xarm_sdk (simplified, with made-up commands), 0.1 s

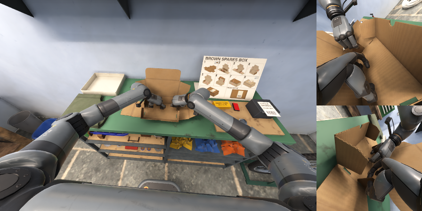R 605 -91 41, 42 -5 -91, 13 99 1, 0, tips 17 37 106, 24 51 109, 6 46 63, -14 43 56. L 609 49 4, 19 -1 -98, -4 100 -1, 30, tips 17 -14 108, 27 -77 109, 6 -44 75, -13 -40 67. Base. Head 4 50. Camera 121 5 609, 64 5 -76, 7 -100 0
right.set_servo_cartesian([605.1, -91.3, 41.2, 179.4, 25.2, 172.3])
right.set_gripper_position(0)
right.move_thumb(16.7, 36.5, 106.5)
right.move_index(24.3, 51.4, 109.1)
right.move_middle(5.6, 45.5, 62.8)
right.move_ring(-13.6, 43.2, 56.0)
left.set_servo_cartesian([609.0, 49.3, 4.2, -179.2, 10.6, -177.8])
left.set_gripper_position(266)
left.move_thumb(16.9, -13.5, 108.2)
left.move_index(26.7, -76.5, 108.7)
left.move_middle(5.6, -43.7, 74.8)
left.move_ring(-13.1, -40.1, 67.1)
base.move(0.0, 0.0, 0.0)
head.move(4.1, 50.1)

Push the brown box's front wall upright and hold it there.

right.set_servo_cartesian([606.8, -89.2, 31.1, 179.8, 24.4, 172.9])
right.set_gripper_position(3)
right.move_thumb(20.8, 50.2, 100.4)
right.move_index(23.3, 35.7, 95.5)
right.move_middle(5.6, 45.4, 63.1)
right.move_ring(-13.5, 43.2, 56.0)
left.set_servo_cartesian([609.0, 52.0, -14.4, -180.2, 10.2, -177.8])
left.set_gripper_position(352)
left.move_thumb(17.0, -8.8, 107.1)
left.move_index(27.7, -90.2, 113.6)
left.move_middle(5.6, -43.7, 74.7)
left.move_ring(-13.1, -40.1, 67.2)
base.move(0.1, 0.0, 0.0)
